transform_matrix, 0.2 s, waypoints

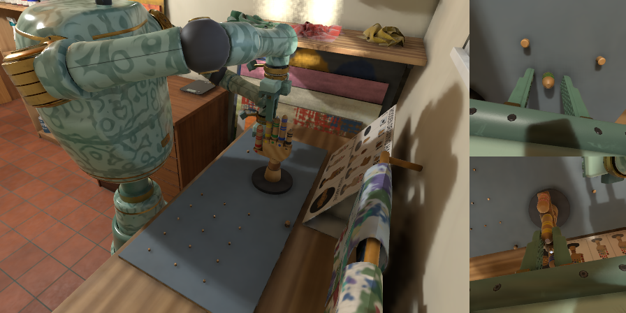R 463 72 255, 1 1 -100, 30 95 1, 15. L 438 239 27, 0 0 -100, 30 95 0, 41. Base. Camera 483 -671 617, -14 81 -58, 98 19 4
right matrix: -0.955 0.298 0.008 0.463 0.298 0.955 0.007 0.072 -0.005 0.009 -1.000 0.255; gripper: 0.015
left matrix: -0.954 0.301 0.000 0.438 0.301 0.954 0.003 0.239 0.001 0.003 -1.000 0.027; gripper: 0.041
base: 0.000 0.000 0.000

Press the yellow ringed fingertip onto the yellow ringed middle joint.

right matrix: -0.957 0.291 0.002 0.463 0.291 0.957 -0.001 0.072 -0.003 0.000 -1.000 0.250; gripper: 0.001
left matrix: -0.956 0.294 -0.007 0.438 0.294 0.956 0.001 0.240 0.007 -0.001 -1.000 0.028
base: 0.000 0.000 0.001
